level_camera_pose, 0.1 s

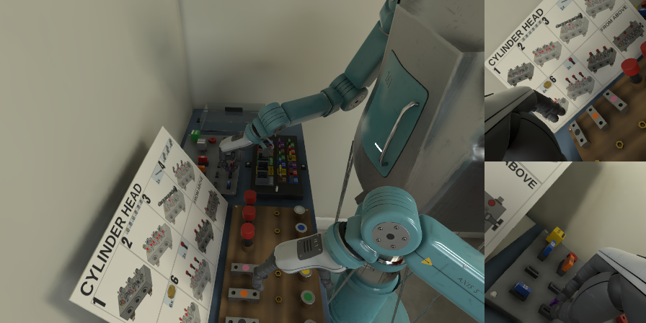R -39 613 699, -10 100 2, -98 -10 18, 0, tips 15 40 124, 16 55 125, 7 44 65. L 90 500 266, 3 100 0, 100 -3 -8, 96, tips 15 12 123, 21 -106 124, 4 -106 125. Base. Camera 647, 0 64 77, 100 0 0
R490653425490600502402490518000t500500500i500500500m500500500 L522625317503600500600497492096t500500500i500500500m500500500 B500500500

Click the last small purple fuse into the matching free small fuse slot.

R490651425t501509497i501491497m500500498
